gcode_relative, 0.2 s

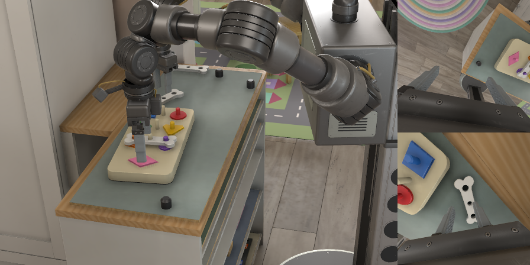R 552 -324 72, 0 1 -100, 69 -73 -1, 42. L 540 330 259, 0 0 -100, 0 -100 0, 110. Base. Camera 366 1593 1024, 3 -86 -51, -100 -2 -4

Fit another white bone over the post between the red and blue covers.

T1 G91 G1 X0.5 Y-10.5 Z-7.4 A-0.1 B0.1 C1.4 S42.1
